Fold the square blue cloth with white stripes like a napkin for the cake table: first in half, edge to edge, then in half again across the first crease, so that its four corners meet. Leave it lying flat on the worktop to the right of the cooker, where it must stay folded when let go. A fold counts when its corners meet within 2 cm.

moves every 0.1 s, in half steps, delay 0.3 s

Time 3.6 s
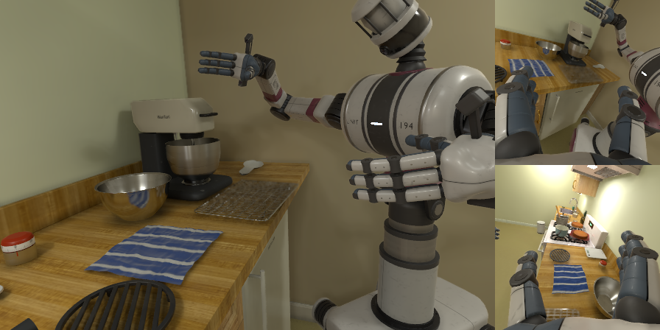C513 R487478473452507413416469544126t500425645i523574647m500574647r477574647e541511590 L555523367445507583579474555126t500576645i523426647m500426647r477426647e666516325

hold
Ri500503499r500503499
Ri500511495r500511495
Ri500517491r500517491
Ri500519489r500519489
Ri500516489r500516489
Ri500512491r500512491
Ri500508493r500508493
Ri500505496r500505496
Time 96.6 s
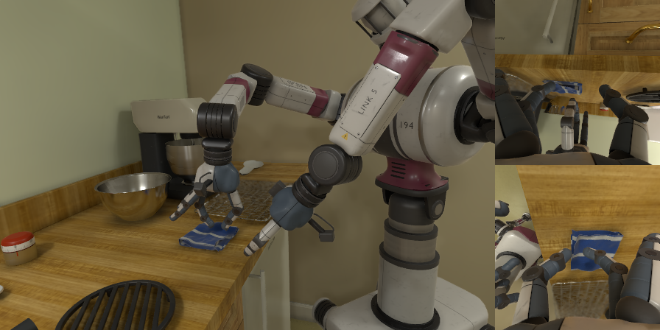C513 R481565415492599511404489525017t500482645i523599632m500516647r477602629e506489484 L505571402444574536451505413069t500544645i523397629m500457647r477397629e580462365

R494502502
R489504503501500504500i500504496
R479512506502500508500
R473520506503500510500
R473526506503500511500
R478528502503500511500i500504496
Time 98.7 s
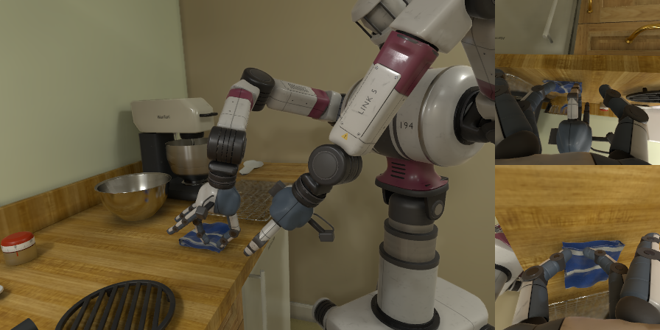C513 R477577415479597515406476524016t500482645i523597634m500516647r477603629e507493479 L505571402444574536451505413069t500544645i523397629m500457647r477397629e580462365

Ri500504497
R500496500t500500501
R500490500
R498486501i500504496
R498480501
R498474501499500498500i500504497
R500470500499500496500i500503498
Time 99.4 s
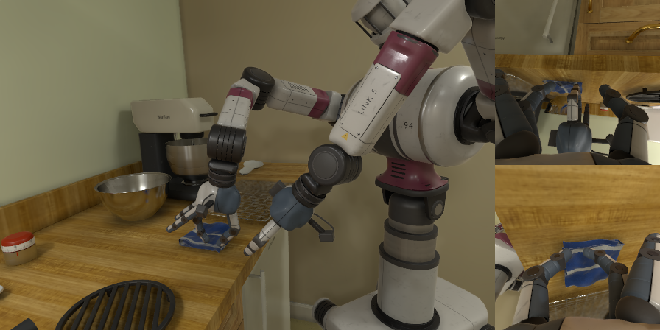C513 R477576415479597515406476524016t500482645i523600632m500516647r477603629e507492480 L505571402444574536451505413069t500544645i523397629m500457647r477397629e580462365

R500468500499500496500i500503497
R498470501499500496500
R498476501i500502498e497498505
R500488500e497502505
hold
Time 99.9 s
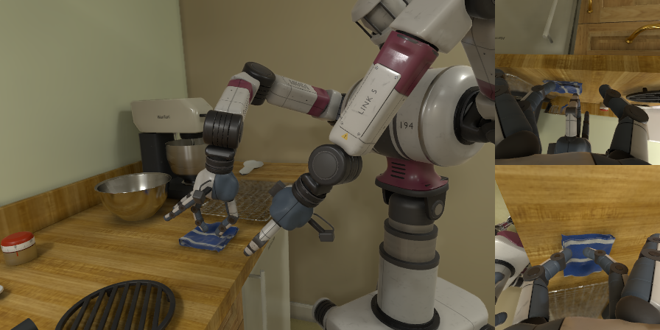C513 R477568415481597514405479524016t500482645i523600631m500516647r477603629e507488481 L505571402444574536451505413069t500544645i523397629m500457647r477397629e580462365

hold
R500500513499500498500t500497500m500503500
R497500526498500494500
R494500542498500492500
R493502552497500490500
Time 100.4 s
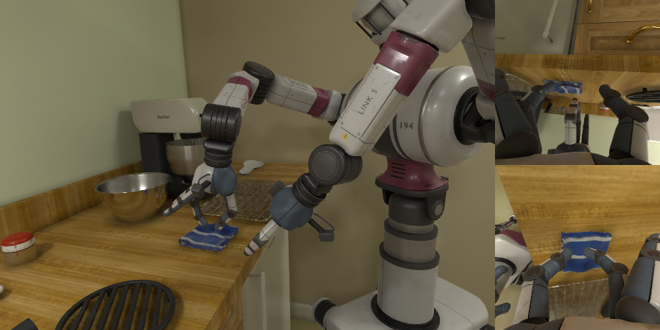C513 R477566416482598514405479524017t500482646i523601631m500517647r477603629e507488483 L505571402444574536451505413069t500544645i523397629m500457647r477397629e580462365

R493504561498500486500
R494508562498500486500e481508562
R496512556496500487500
R497518545497500490500
R499522532500500492500
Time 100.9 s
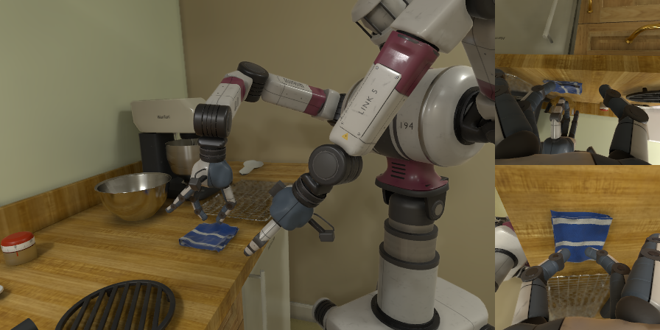C513 R476567430492599511404489525022t500479646i523601631m500519647r477603629e502488497 L505571402444574536451505413069t500544645i523397629m500457647r477397629e580462365

R499524519
R499522511
R500520506
R504518505
R503518503
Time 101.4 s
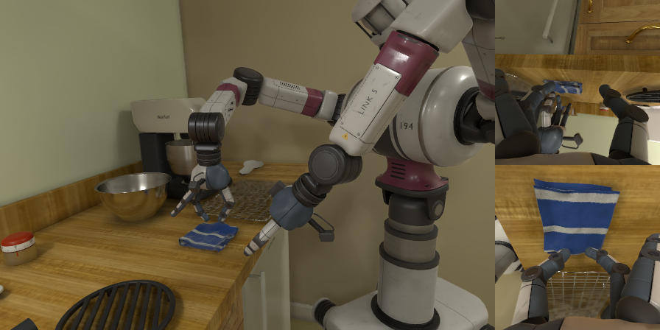C513 R475573438498600510403495525022t500479646i523601631m500519647r477603629e500490504 L504571402444574536451505413069t500544645i523397629m500457647r477397629e580462365

R501518502
R501516502
hold
R500502500t500499499
hold
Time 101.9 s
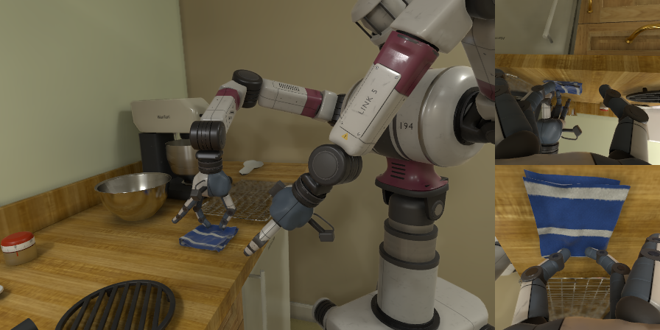C513 R476578439498599510403495525022t500479646i523601631m500519647r477603629e500492504 L505571402444574536451505413069t500544645i523397629m500457647r477397629e580462365

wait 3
R500490500e500500506
R500480500t500496500m500505500e500498506
R500474500t500488500m500513500
R500470500t500480500m500520500
R501466496501500504500t500481500m500519500
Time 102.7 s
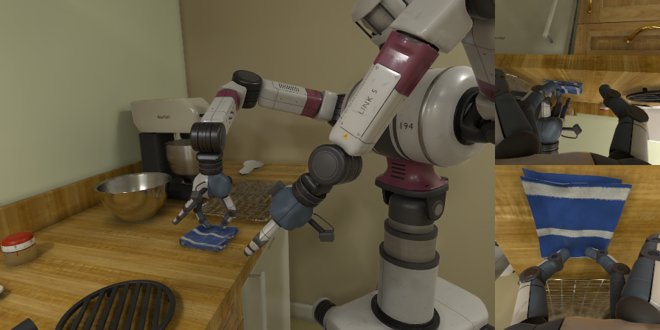C513 R476576439498599510403495525023t500478645i523601631m500519647r477603629e500492505 L505571402444574536451505413069t500544645i523397629m500457647r477397629e580462365

R502460491502500508500t500486500
R505450482503500510500
R507444473503500511500e514470477
R510438464504500513500e519468471
R513434461504500513500e522464468
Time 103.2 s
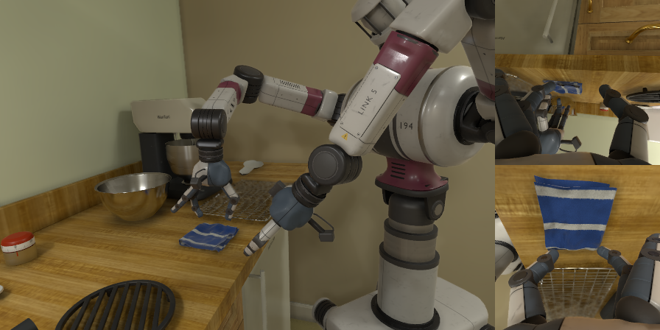C513 R476567438494599511404491525066t500458645i523601631m500541647r477603629e502485504 L505571402444574536451505413069t500544645i523397629m500457647r477397629e580462365

R515436458504500513500
R516442456504500513500
R517454459503500511500
R515464466502500508500
R509476474500500506500 L500500500
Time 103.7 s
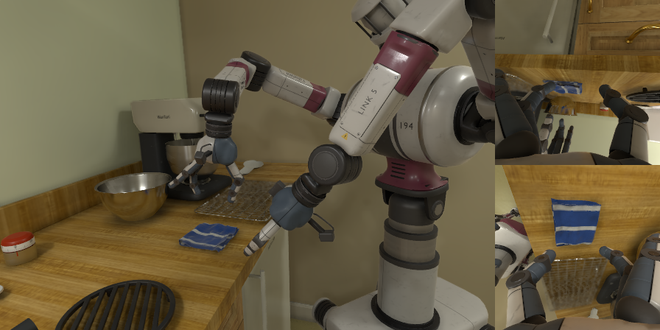C513 R479551428482597514405479524069t500456645i523601630m500543647r477603629e508476494 L505571402444574536451505413069t500544645i523397629m500457647r477397629e580462365

R507484481499500504500
hold
hold
hold
hold
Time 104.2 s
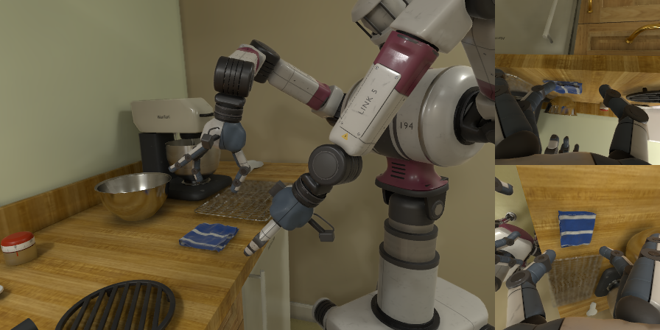C513 R482543420476596515407473524069t500456645i523601630m500543647r477603629e512473488 L505571402444574536451505413069t500544645i523397629m500457647r477397629e580462365

R500498500
hold
R500496500
hold
hold
hold
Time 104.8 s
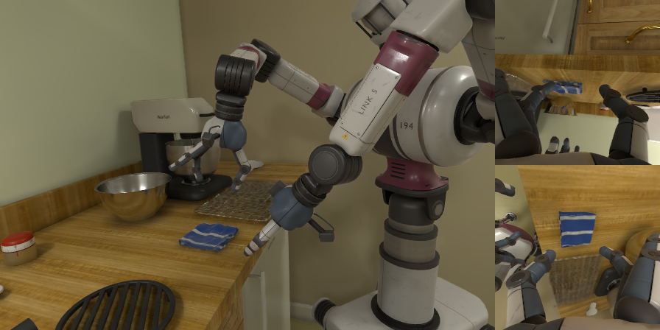C513 R482543420476596515407473524069t500456645i523601630m500543647r477603629e512473488 L505571402444574536451505413069t500544645i523397629m500457647r477397629e580462365

hold
hold
hold
hold
hold
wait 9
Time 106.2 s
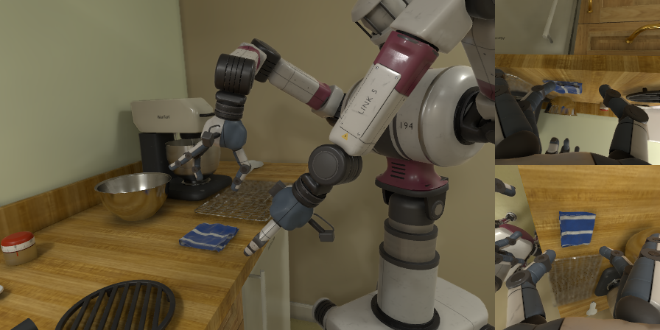C513 R482542420476596515407473524069t500456645i523601630m500543647r477603629e512473488 L505571402444574536451505413069t500544645i523397629m500457647r477397629e580462365

done
